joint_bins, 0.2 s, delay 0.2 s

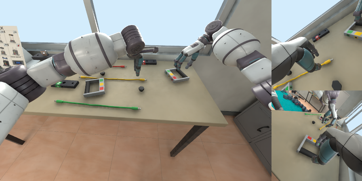R joints 108 41 -54 54 109 -102 -87, 855 -351 66, -2 12 -99, -22 97 12, 50, tips 21 22 153, 30 93 155, 6 93 155. L joints 113 27 -74 104 47 -88 66, 800 -34 77, 0 0 -100, -100 7 0, 34, tips 21 -31 153, 30 -85 154, 5 -85 154. Torso joints 288. Base. Camera 257 -3 440, 71 -2 -71, -3 -100 0

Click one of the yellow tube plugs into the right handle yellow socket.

128 128 128 128 128 128 128 128 128 123 128 128 133 128 128 134 128 127 126 124 127 126 130 130 61 128 125 127 128 129 128 129 128 128 128 128 128 128
